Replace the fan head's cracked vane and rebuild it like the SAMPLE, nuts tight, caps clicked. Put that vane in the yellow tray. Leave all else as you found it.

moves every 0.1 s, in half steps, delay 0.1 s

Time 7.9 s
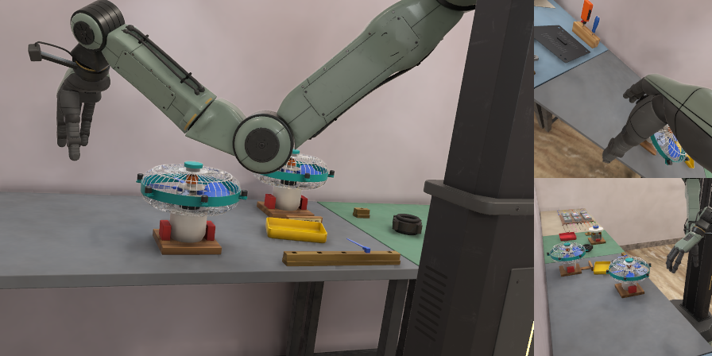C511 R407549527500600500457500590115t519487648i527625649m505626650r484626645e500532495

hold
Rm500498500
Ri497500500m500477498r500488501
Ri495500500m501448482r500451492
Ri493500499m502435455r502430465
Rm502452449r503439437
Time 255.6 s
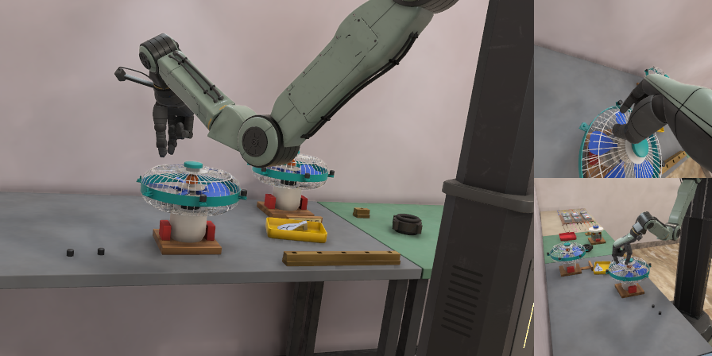C511 R442558604501600500526499597015t519532648i521581650m508552589r487548580e502535528

R436544427499498503500
R447550421
R457554419
R466558419
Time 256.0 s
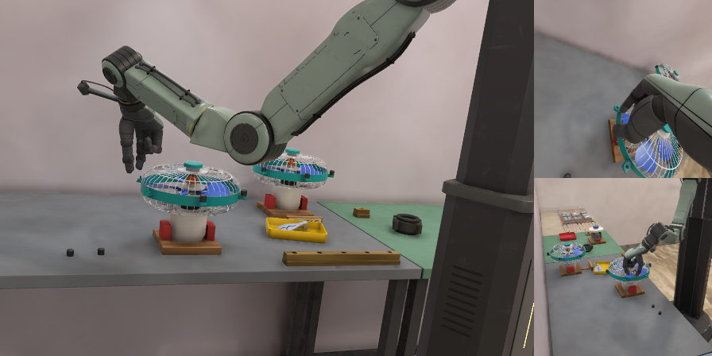C511 R425569587501600500525500597015t519532648i521581650m508552590r487548580e496534521

R471564421
R477574424
R483578433498498501500
R489584445
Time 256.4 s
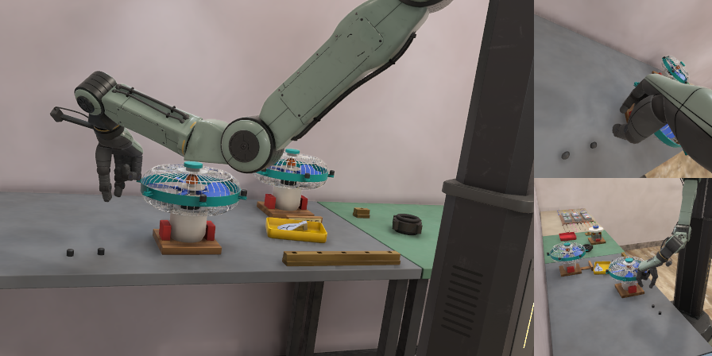C511 R418583569501600500525499597015t519532648i521581650m508552590r487548580e496536512

R494584461
R499568479
R500546491
R499522498
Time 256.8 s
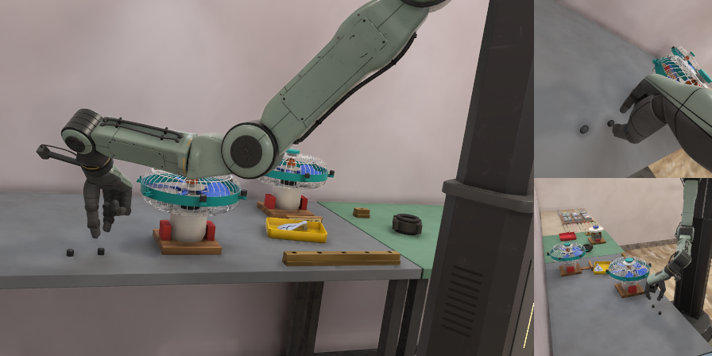C511 R417600560501600500524500597015t519532648i521581650m508552590r487548580e496538508

hold
hold
hold
hold
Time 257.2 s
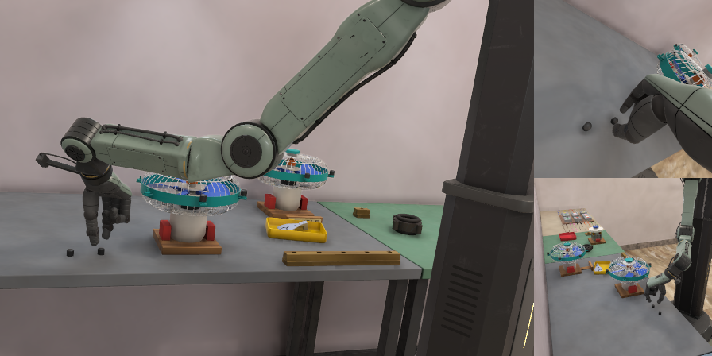C511 R416604560500600500524500597015t519532648i521581650m508552590r487548580e496537508

hold
R501514502
R502530504t500501500i500498500
R502532504t500504500i500495500
R502526504i500495500
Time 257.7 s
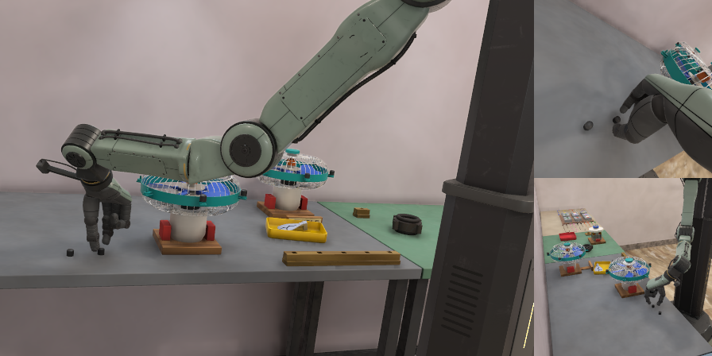C511 R417607560500600500524500597015t519532648i521580650m508552590r487548580e496537508

R504516503t500504500i500495500
Rt500504500i501495500
Ri501495500
Rt500504500i501494500
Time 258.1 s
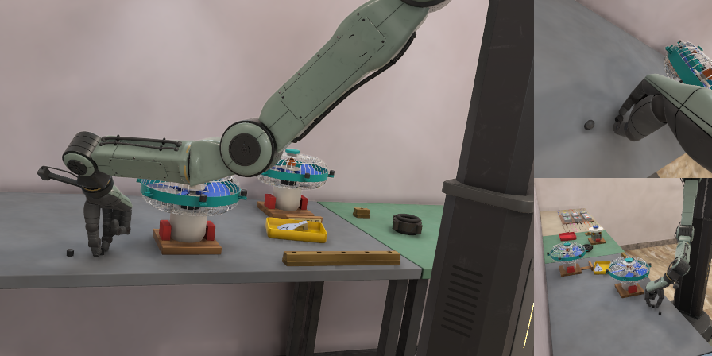C511 R417611561500600500524500597008t520537648i521574650m508552590r487548580e495537509

Rt500504500i500495500
Rt500501500
Rt500503499i500496498m500500499r500500499
Rt500506498i501494497m500499496r500500496
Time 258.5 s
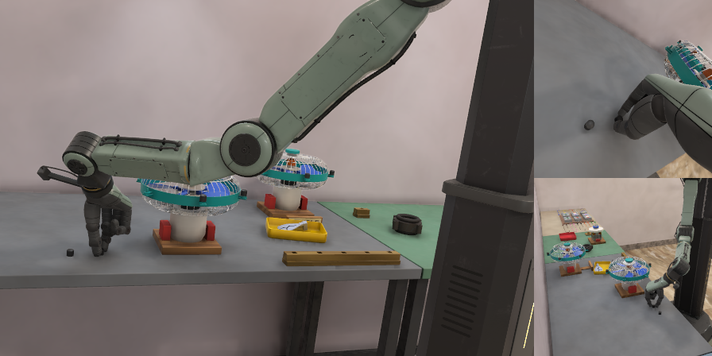C511 R417611561500600500524500597003t519539649i521570651m508552590r487548580e495537509

R500496500
R498478501t501507498i501494498m500500496r500500496
R496454506m500500496r500500497
R492430520m500500496r500500497
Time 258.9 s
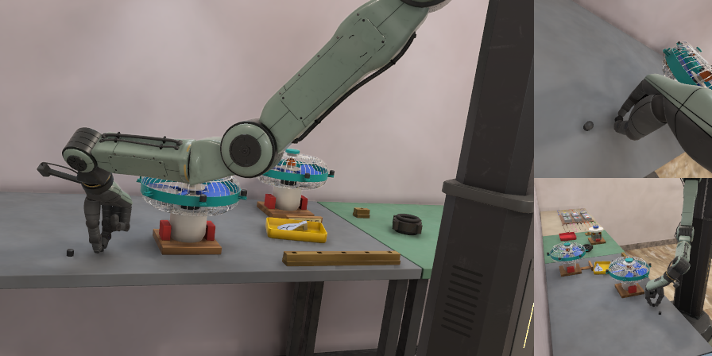C511 R417607561500600500524500597002t519540648i522569650m508552585r487548575e496537508

R488412535i501493499m500500496r500500497
R486410549m500500496r500501497
R489414561
R499422572m500501497r500501498
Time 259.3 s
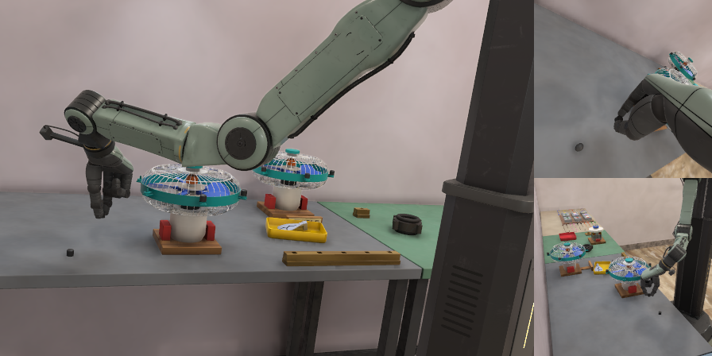C511 R414589570500600500524500597002t519540648i522569651m508552580r487549571e494535512

R509426578
R523434580r499502498
R536442580502502499500
R552456571
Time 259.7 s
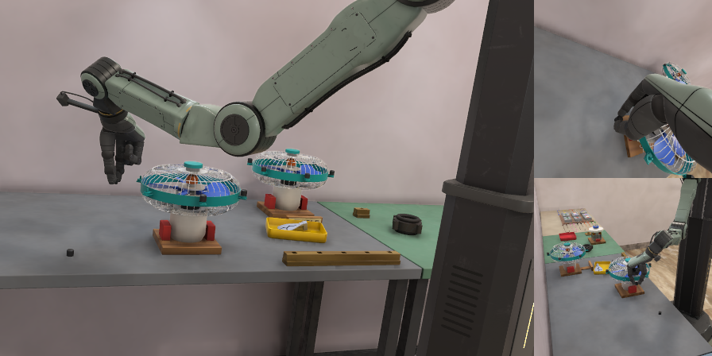C511 R418573587500600499524501597002t519540648i522569651m508553578r486551569e491530520

R557466559
R548486539
R530502521500500500500
R513506509
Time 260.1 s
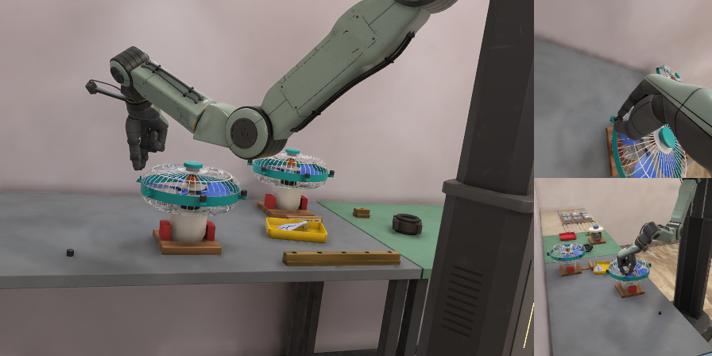C511 R429568598500600500525500597002t519540648i522569651m508553578r486551569e497532526

hold
hold
hold
R495508503504500500500
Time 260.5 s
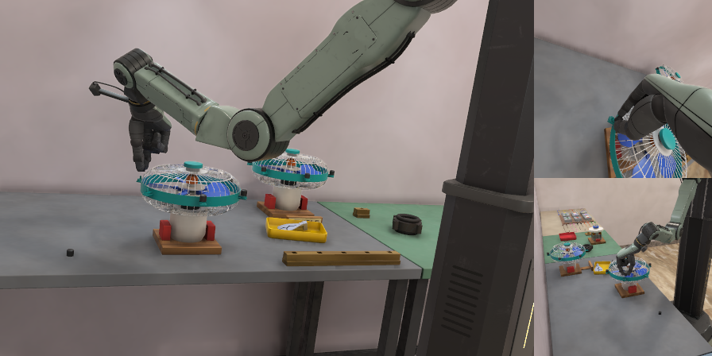C511 R429568599500600500525500597002t519540648i522569651m508553578r486551569e498533526

R489516505507502501500
R494516505507502501500
R500510504503500501500
R504508505
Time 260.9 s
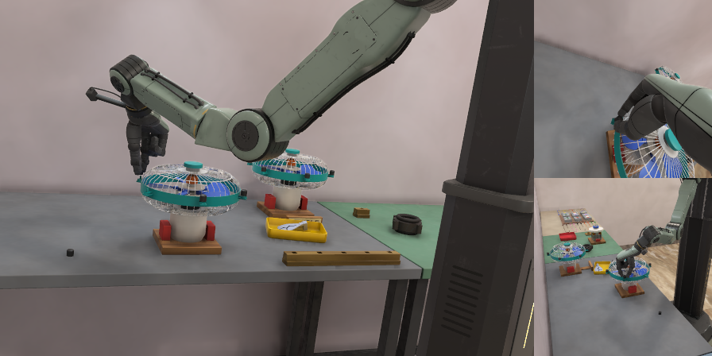C511 R428571600500600504526496597002t519540648i522569651m508553578r486551569e498533526

R504506505
R503510501
R499512498
R499508498
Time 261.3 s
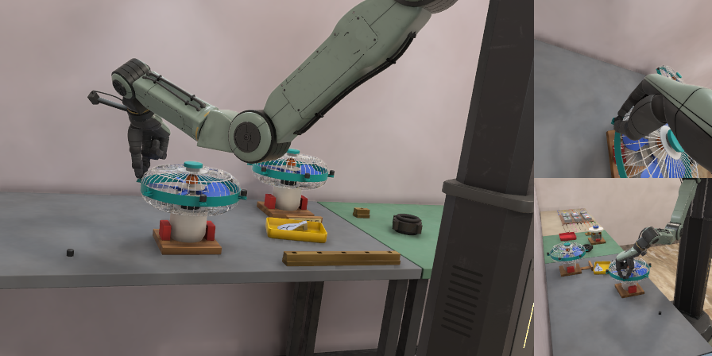C511 R429573600500600503525497597002t520540648i522569651m508553578r486551569e498534526

hold
hold
Rt500503500i500496499
Rt499500500i500501500
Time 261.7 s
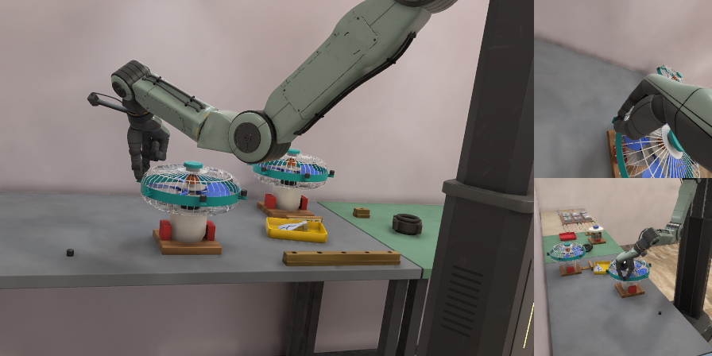C511 R429573600499600504525497597002t520540648i522569651m508553578r486551569e499534526

Rt500499500
Ri500501500
R500500500t500499500i500501500
Rt500499500
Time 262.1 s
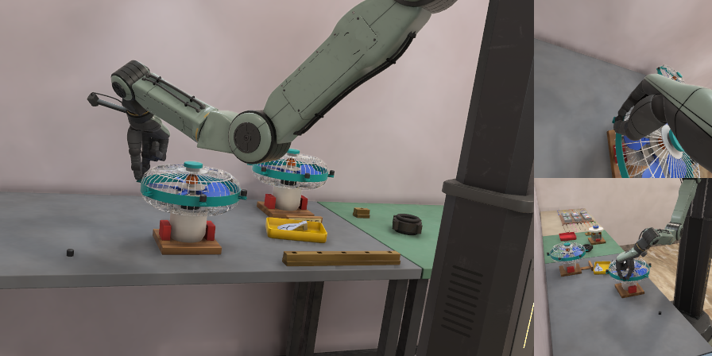C511 R429573600500600504525497597005t519538648i521571651m508553578r486551569e499534526

R500498500t500495500i499505500m500500501r500500501
R500494500t500491500i498510499m500501504r500498505
R499484498500498500500t500493500i499509499m500501505r501497508
R494474492500496500500m500500505r501498508
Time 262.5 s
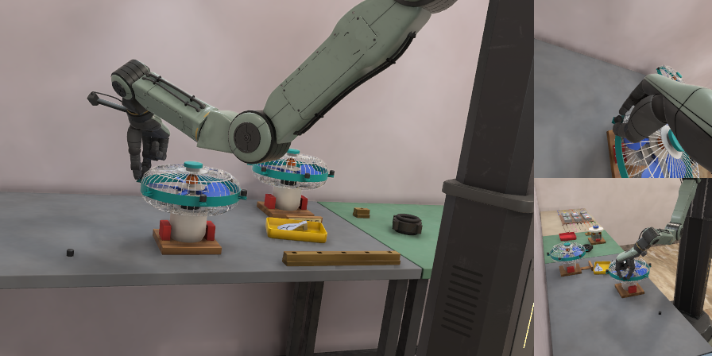C511 R429573600499600504525497597014t519532649i520577650m508554581r486550572e498534526

R483472470500490500500t500501500r500499506
R471476445500482500500m500500503r500500503
R461494423499472498500m500500503
R455510411499466498500r500500501
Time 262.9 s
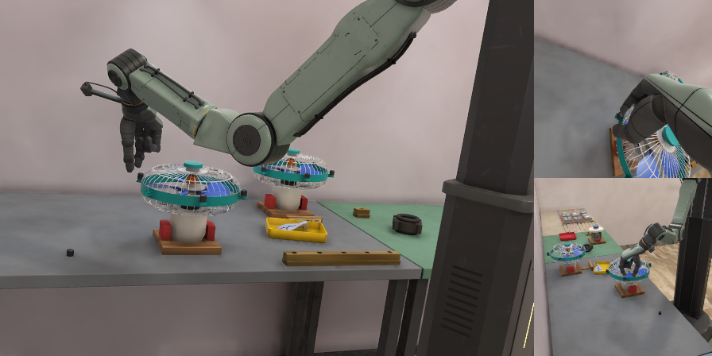C511 R424567592499600504515497599017t519531649i520581650m508554585r486548579e498535523

R455530411497464499500i500499500m500500502
R456544417497464499500m500500502
R461556423497464499500
R463564427498464501500m500499502
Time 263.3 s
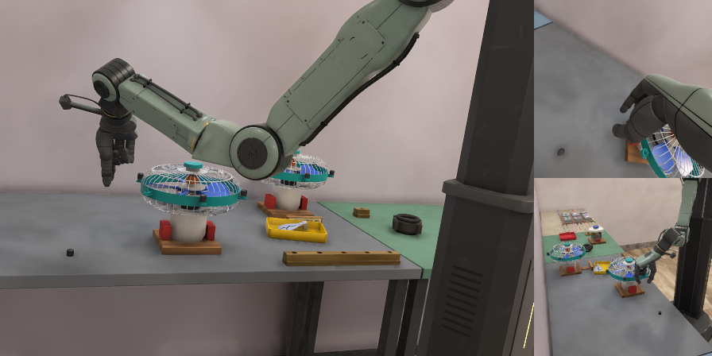C511 R414575572500600502487498599016t519532649i521581650m508553588r486548580e500539514

R466572434498464501500
R471580439497464499500
R474582450496466502500
R480582463496472502500
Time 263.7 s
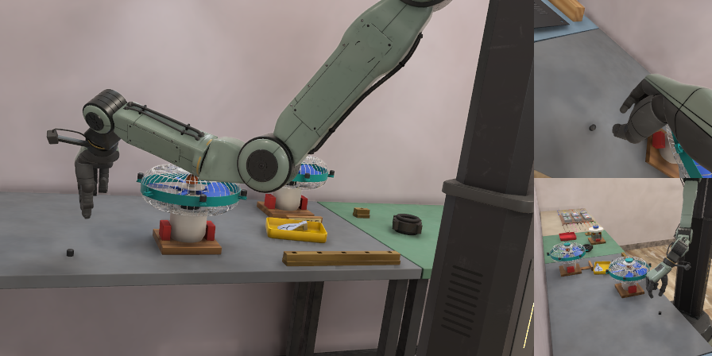C511 R407591558501600501460499592016t519532649i521581650m508552589r486548580e504543508

R489564477498480501500
R495544489499488503500
R498522496499494503500
hold
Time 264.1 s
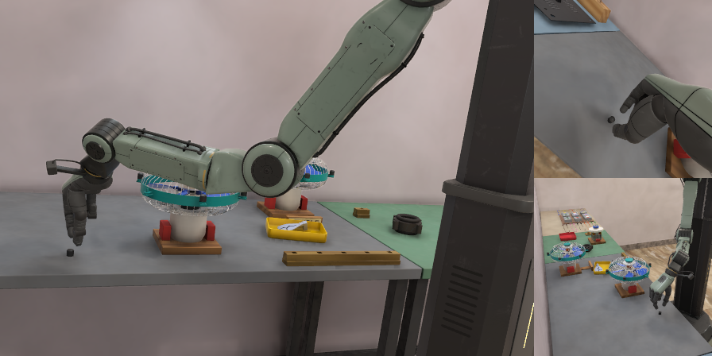C511 R404603553500600500449500586016t519532649i521581650m508552589r486548580e506544506

R501500502
hold
hold
hold
R496514500
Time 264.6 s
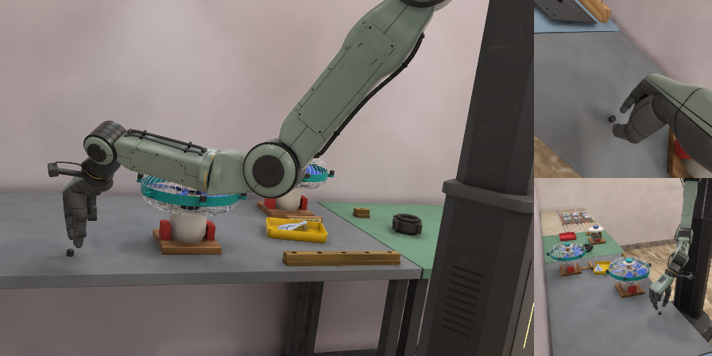C511 R404604553500600500448500585016t519532649i521581650m508552589r486548580e507545506

R491528500t500501500i500499500
R489532501t500505500i500496500
R491528500
R496516500t500504500i500496500
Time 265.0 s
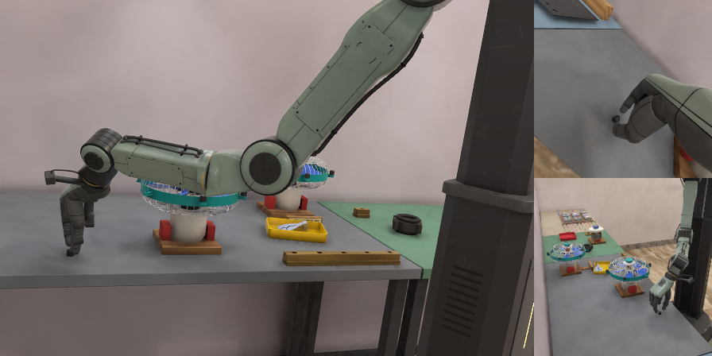C511 R403609553500600500448500586014t519533649i521580650m508552589r486548580e505544507

Rt500504500i500496500
Rt500504500i500496500
Ri501495500
Rt500504500i501495500
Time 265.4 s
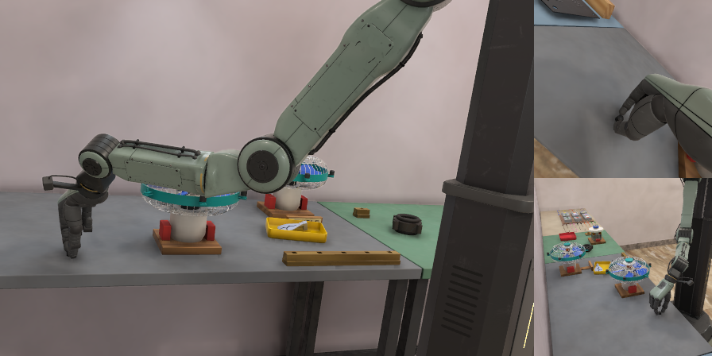C511 R402611553500600500448500585006t520539649i521575650m508552589r486548580e504543507

Rt500504500i501495500
Rt500501500i500499500
Rt500505498i500495498m500500498r500500498
R500496500m500500496r500500496
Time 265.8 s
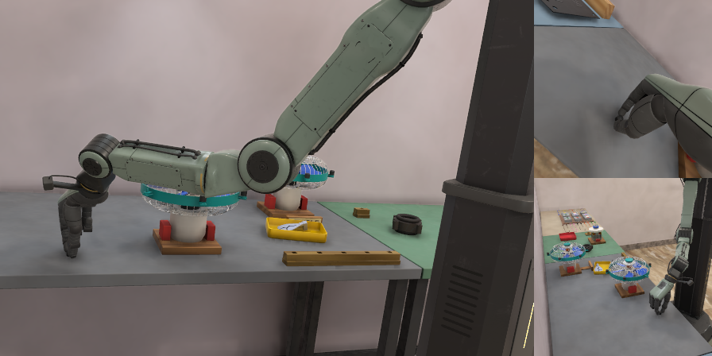C511 R402611553500600500448500585003t520540649i522572651m508552589r486548580e504543507

R503480501500498500500t501508498i501493498
R511460504500496500500m500500496r500500496
R528438511500494500500m500500496r500500497
R542422518500490500500m500500496r500500497
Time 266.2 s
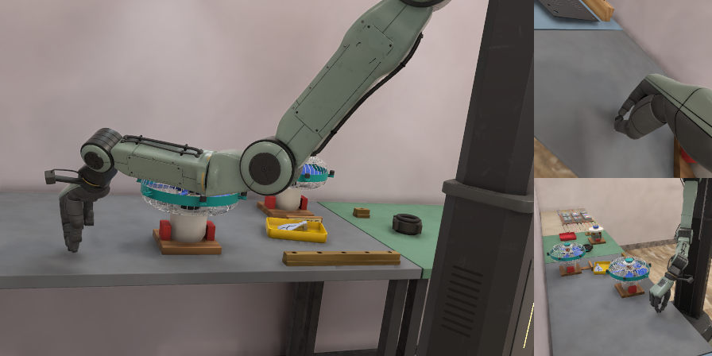C511 R403606554499600500447500585001t519541648i521571650m508553585r486549576e506544507

R553420523499488498500i501493498m500500496r500501497
R562424528499488498500
R568426530499488498500m500500497r500501497
R569428529499488498500
